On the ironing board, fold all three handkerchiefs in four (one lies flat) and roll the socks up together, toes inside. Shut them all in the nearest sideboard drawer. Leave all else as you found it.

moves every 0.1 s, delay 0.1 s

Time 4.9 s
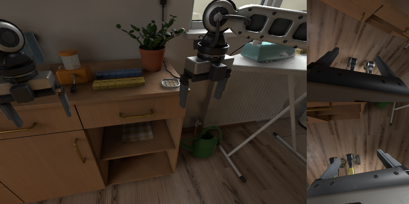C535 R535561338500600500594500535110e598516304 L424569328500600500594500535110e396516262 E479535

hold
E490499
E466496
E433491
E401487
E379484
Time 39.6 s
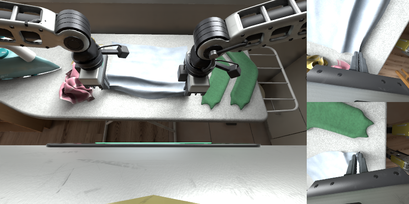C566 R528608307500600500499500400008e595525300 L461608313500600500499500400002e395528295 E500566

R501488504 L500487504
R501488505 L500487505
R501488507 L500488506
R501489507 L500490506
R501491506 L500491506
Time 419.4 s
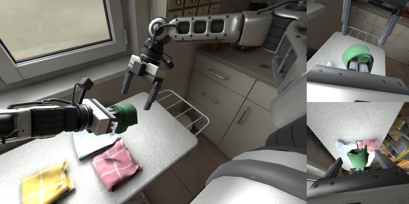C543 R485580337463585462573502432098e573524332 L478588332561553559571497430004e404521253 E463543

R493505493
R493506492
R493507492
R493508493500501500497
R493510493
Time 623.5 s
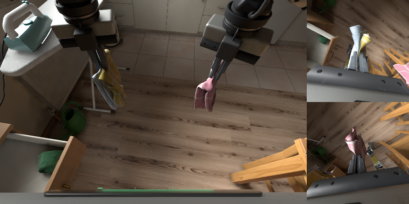C558 R539570314500600501585500447003e606529289 L467569322500600500599500514005e401529297 E500557

L499500499 B500500563
B500500561
B500500552
B500500537
R501500500 B500500519
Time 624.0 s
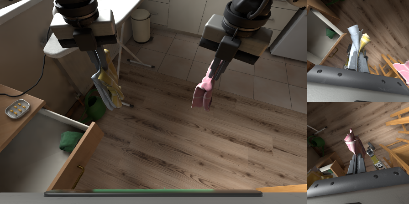C558 R539570314500600500584500447003e606529289 L467569322500600500599500514005e401529296 E500557

hold
R502500500 L501500500
L501500501 B500500501
B500500503
B500500505
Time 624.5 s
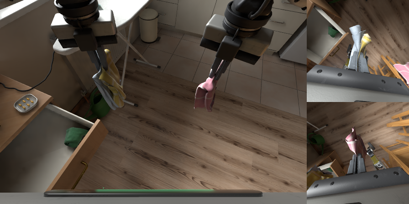C558 R540570314500600501584500447003e606529289 L467569322500600500599500514005e401529297 E500557

B500500506
B500500507
B500500507
B500500508
B500500509
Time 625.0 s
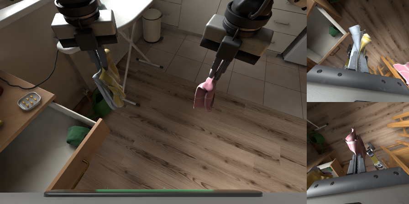C558 R540570314500600501584500446003e606529289 L467569322500600500599500514005e401529297 E500557

B500500510
B500500511
B500500512
B500500513
B500500514
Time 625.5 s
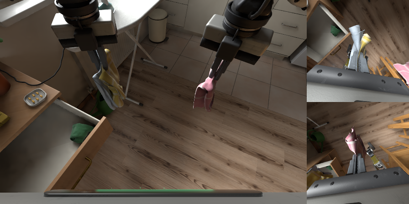C558 R540570314500600501584500447003e606529289 L467569322500600500599500514005e401529297 E500557

B500500514
B500500514
B500500515
B500500516
B500500517
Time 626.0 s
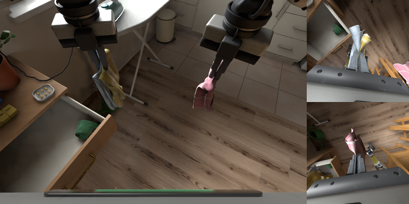C558 R540570314500600501584500447003e606529289 L467569322500600500599500514005e401529297 E500557

B500500517
B500500517
B500500517
B500500518
B500500518
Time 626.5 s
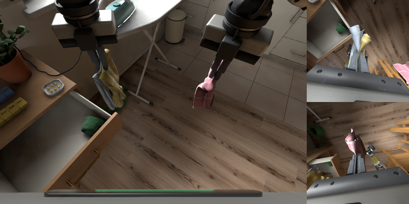C558 R540570314500600501584500446003e606529289 L467569322500600500599500514005e401529297 E500557

B500500518
B500500518
B500500518
B500500518
B500500518
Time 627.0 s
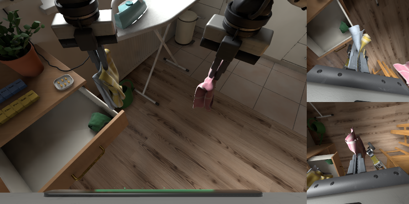C558 R540570314500600501584500446003e606529289 L467569322500600500599500514005e401529297 E500557

B500500518
B500500518
B500500518
B500500517
B500500516
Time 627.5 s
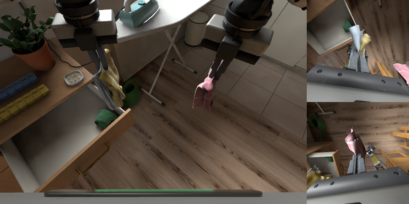C558 R540570314500600501584500446003e606529289 L467569322500600500599500514005e401529297 E500557

B500500516
B500500516
B500500515
B500500514
B500500514
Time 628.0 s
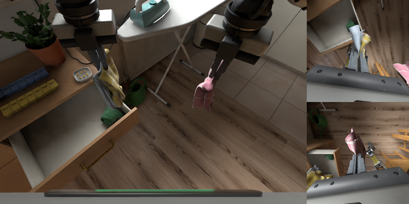C558 R540570314500600501584500446003e606529289 L467569322500600500599500514005e401529297 E500557

B500500514
B500500513
B500500511
B500500510
B500500510
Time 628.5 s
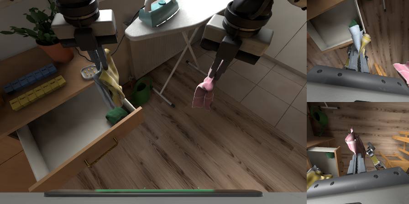C558 R540570314500600501584500446003e606529289 L467569322500600500599500514005e401529297 E500557

B500500509
B500500508
B500500507
B500500506
B500500505
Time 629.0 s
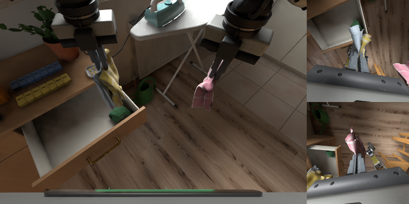C558 R540570314500600501584500446003e606529289 L467569322500600500599500514005e401529297 E500557

B500500504
B500500503
hold
B500500501
B500500509
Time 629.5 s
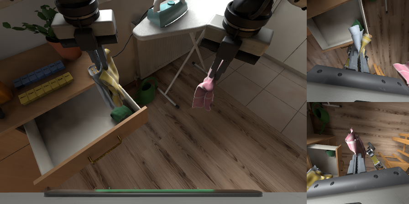C558 R540570314500600501584500446003e606529289 L467569322500600500599500514005e401529297 E500557

B500500525
R499500500 L499500499 B500500542
R498500500 B500500555
B500500562
L499500500 B500500562
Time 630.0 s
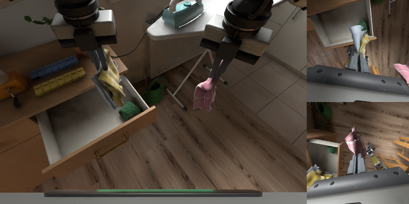C558 R539570314500600501584500447003e606529289 L467569322500600500599500514005e401529297 E500557

B500500554
B500500541
L501499500 B500500524
L502499500
R501500500 B500500501
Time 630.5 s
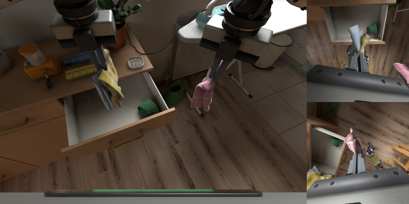C558 R539570314500600500584500446003e606529289 L467569322500600500599500513005e401529296 E500557

B500500501
B500500503
B500500505
B500500506
B500500508
